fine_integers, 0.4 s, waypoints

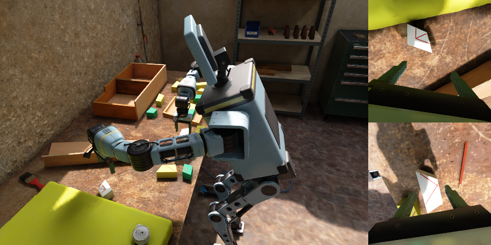R 362 -177 80, 0 0 -100, 100 -1 0, 74. L 650 261 130, 0 1 -100, 87 -50 0, 110. Base. Camera 5 1037 1007, 23 -79 -56, -97 -25 -3
36207,-17749,8014,22269,22126,-33,7431,65039,26124,12997,-27183,-15669,-86,11000,0,0,0

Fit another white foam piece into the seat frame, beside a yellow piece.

36292,-19765,5580,22281,22119,-40,7432,65013,26133,13010,-27280,-15610,16,11000,-12,7,0
